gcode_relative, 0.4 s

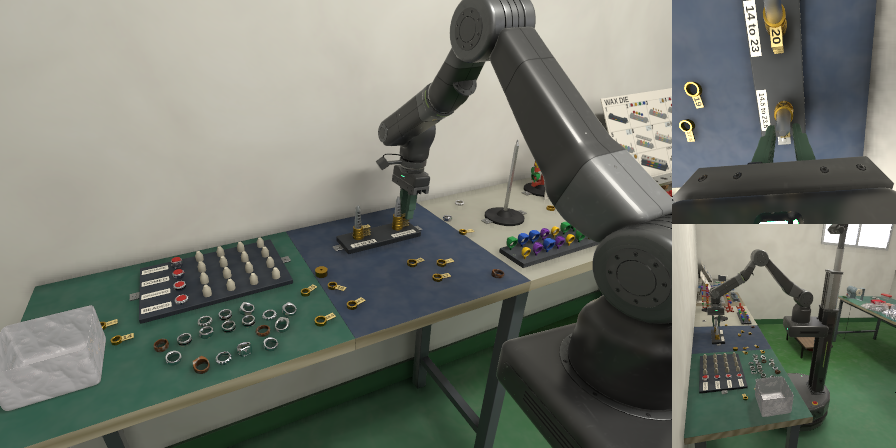R 681 58 861, -1 9 -100, 99 12 0, 24. Base. Camera -235 500 1358, 86 -23 -47, -27 -96 -3

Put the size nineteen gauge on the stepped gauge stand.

G91 G1 X0.5 Y-2.4 Z16.6
